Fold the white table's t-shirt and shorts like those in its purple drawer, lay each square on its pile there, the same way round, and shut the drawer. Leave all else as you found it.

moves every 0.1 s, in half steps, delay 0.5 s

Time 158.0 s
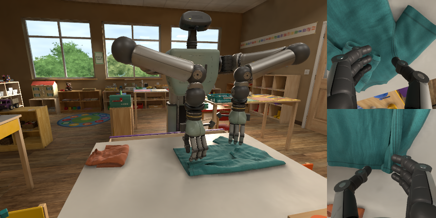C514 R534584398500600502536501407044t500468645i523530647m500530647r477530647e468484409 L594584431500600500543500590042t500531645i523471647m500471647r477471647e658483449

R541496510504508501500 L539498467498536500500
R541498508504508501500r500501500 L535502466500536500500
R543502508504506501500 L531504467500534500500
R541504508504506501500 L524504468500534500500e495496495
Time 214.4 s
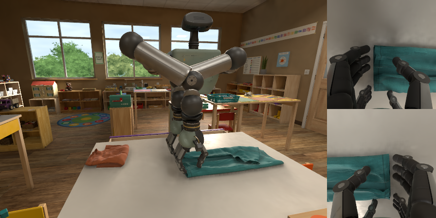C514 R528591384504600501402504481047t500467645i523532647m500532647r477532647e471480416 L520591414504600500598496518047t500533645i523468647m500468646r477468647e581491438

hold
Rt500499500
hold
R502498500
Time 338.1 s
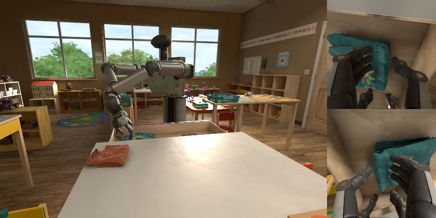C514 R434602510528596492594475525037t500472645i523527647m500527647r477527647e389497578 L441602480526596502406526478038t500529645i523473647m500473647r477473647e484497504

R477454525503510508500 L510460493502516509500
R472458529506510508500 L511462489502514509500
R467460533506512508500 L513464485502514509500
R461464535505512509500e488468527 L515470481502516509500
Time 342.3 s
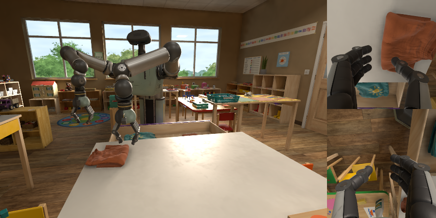C514 R381575475500600501598500519038t500472645i523527647m500527647r477527647e342474532 L459579418500600501400501491042t500530645i523471647m500471647r477471647e512479464

hold
hold
L497506503499500503500t500498500i500502500m500502500r500502500
L494516502498500507500t500496499
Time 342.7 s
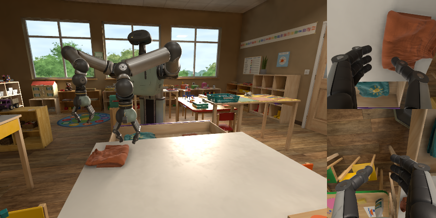C514 R382575476500600500598500519038t500472645i523527647m500527647r477527647e342474532 L459579419500600501400500492042t500530645i523471647m500471647r477471647e512479465

L492520501498500507500t500491498i500504499m500505499r500504499
L492518501498502507500t500498500i500501500m500501500r500501500
L492518503498502507500t500501500
L494516502499500509500
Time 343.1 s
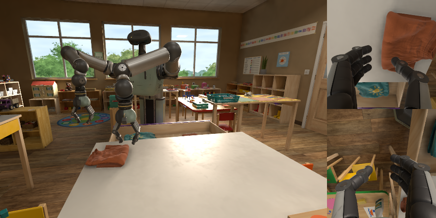C514 R382574476500600500598500519038t500472645i523527647m500527647r477527647e342474532 L458580419499600501400499492041t500530645i523472647m500472647r477472647e512480464

L496516501499500509500
L496516501498500507500
L498516501
L498514501
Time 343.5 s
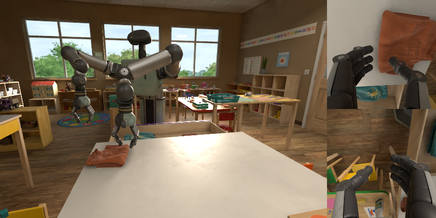C514 R382575476500600500598500519038t500472645i523527647m500527647r477527647e342474532 L456584419494600500400494493034t500526645i523474646m500474647r477474646e514483464

L499514503
L501514502
L501514502
L501514504
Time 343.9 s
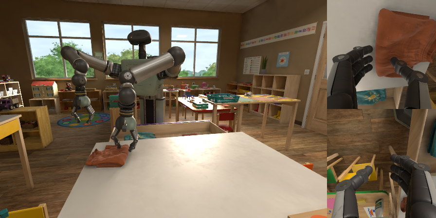C514 R382575476500600500598500519038t500472645i523527647m500527647r477527647e342474532 L455588418490599499401490492037t500528645i523473647m500473647r477473647e517486463

L503512503
L503512501
L503506501
hold
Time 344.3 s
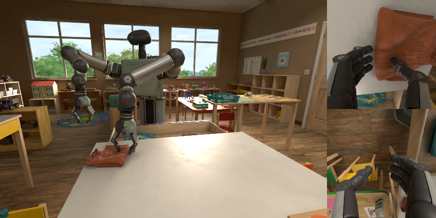C514 R382575476500600500598500519038t500472645i523527647m500527647r477527647e342474532 L455591418490599499401490493037t500528645i523473647m500473647r477473647e516488463

hold
hold
hold
Lt500500501
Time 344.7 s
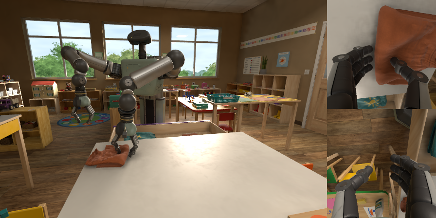C514 R382575476500600500598500519038t500472645i523527647m500527647r477527647e342474532 L455594418490599499401490492037t500528645i523473647m500473647r477473647e516489462

L503500501
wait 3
Lt500499500
L501502502
hold
L501502502t500499499
L503502501
hold
L503502501
L501504502
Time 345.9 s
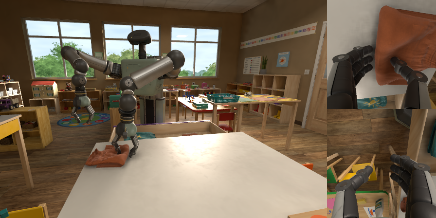C514 R382574476500600500598500519038t500472645i523527647m500527647r477527647e342474532 L455594418489599499401489493037t500528645i523473647m500473647r477473647e516489462

hold
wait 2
Lm500501500
L501502502t500496499i500503499m500503499r500502499
L499502503t500500501i500501500m500501500r500501500
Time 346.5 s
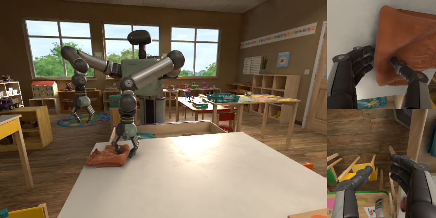C514 R382575476500600500598500519038t500472645i523527647m500527647r477527647e342474532 L455595418489599499401489493036t500528644i523473647m500473647r477473647e516490462

L499502503
L498502501t500496500i500502500m500502500r500502500
L496502501t500500501i500501500m500501500r500501500
L496504501t500497500i500504500m500504500r500504500
L496504501t500497500i500504500m500504500r500504500
L496502501t500496500i500504500m500505500r500504500
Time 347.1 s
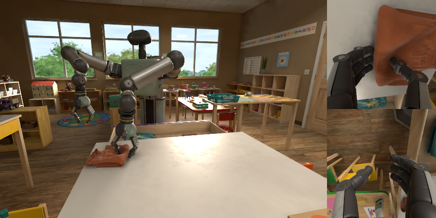C514 R382575476500600500598500519038t500472645i523527647m500527647r477527647e342474532 L455595418489599499401489493034t500527644i523475646m500475646r477474646e516490462

L496502501t500497501i500504500m500504500r500504500
Lt500497501i500505500m500505500r500504500
L497504503t500497501r500504500
L496504501t500494498i500503499m500504499r500503499
